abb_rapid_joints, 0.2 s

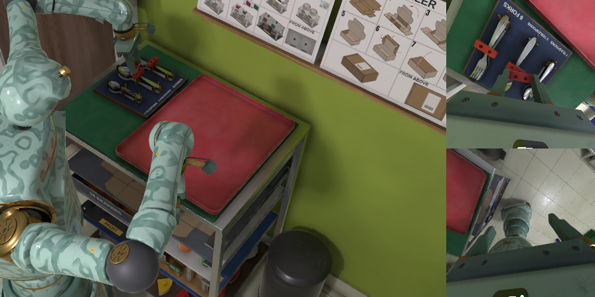R joints 132 38 -99 115 -96 110 -141, 386 -142 1151, 0 0 -100, 0 -100 0, 110. L joints 60 107 -66 106 123 -76 0, 343 554 973, 18 -9 -98, -36 -93 1, 45. Torso joints 320. Base. Camera 300 -908 2225, 17 64 -75, 98 -17 7
T_ROB_R: MoveAbsJ [132.0,38.5,-98.9,115.5,-96.0,110.1,-140.6], vmax, fine, tool0;
T_ROB_R: g_MoveTo 110.0;
T_ROB_L: MoveAbsJ [60.4,106.6,-66.4,106.4,123.0,-76.4,-0.2], vmax, fine, tool0;
T_ROB_L: g_MoveTo 44.9;
Set_torso [320.3];
Set_base [0.0,0.0,0.0];

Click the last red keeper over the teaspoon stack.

T_ROB_R: MoveAbsJ [131.8,38.4,-99.0,115.5,-96.1,110.0,-140.5], vmax, fine, tool0;
T_ROB_L: MoveAbsJ [64.2,112.4,-73.6,115.5,123.7,-70.7,-17.3], vmax, fine, tool0;
T_ROB_L: g_MoveTo 35.4;
Set_base [-0.2,0.1,0.0];
